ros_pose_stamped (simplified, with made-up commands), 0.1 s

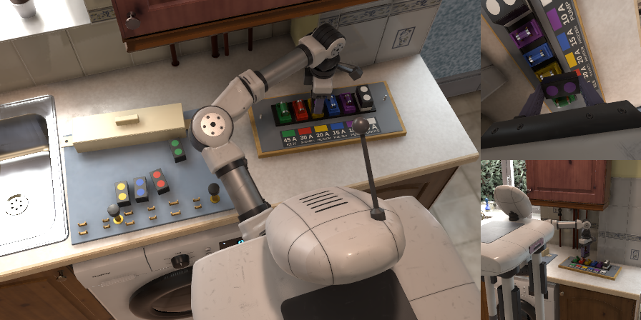R 707 -249 118, -1 0 -100, -94 34 1, 62. Base. Camera -58 200 1252, 49 -14 -86, -30 -95 -1
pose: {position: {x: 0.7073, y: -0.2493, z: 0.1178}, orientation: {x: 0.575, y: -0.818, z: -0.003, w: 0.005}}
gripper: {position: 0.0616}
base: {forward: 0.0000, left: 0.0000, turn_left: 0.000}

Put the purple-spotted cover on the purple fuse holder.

pose: {position: {x: 0.7150, y: -0.3011, z: 0.1167}, orientation: {x: 0.621, y: -0.784, z: 0.003, w: 0.004}}
gripper: {position: 0.0564}
base: {forward: 0.0001, left: 0.0000, turn_left: 0.000}
